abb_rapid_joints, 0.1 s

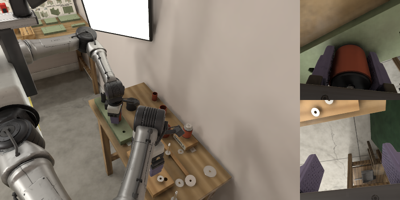R joints 98 84 -85 130 99 -100 47, 350 -390 249, 0 0 -100, 0 -100 0, 94. L joints 87 15 -107 108 81 -74 57, 412 -16 52, 1 -1 -100, -62 -79 1, 49. Torso joints 271. Base. Camera 131 -699 842, 42 61 -67, 85 -53 6
T_ROB_R: MoveAbsJ [98.4,83.9,-84.9,130.2,99.4,-99.7,47.1], vmax, fine, tool0;
T_ROB_R: g_MoveTo 94.0;
T_ROB_L: MoveAbsJ [86.5,14.6,-106.7,108.2,80.5,-73.6,57.2], vmax, fine, tool0;
T_ROB_L: g_MoveTo 48.5;
Set_torso [270.8];
Set_base [0.0,0.0,0.0];

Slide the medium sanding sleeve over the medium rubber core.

T_ROB_L: MoveAbsJ [86.5,14.6,-106.8,108.1,80.5,-73.6,57.1], vmax, fine, tool0;
T_ROB_L: g_MoveTo 61.8;
Set_base [-0.1,0.0,0.0];
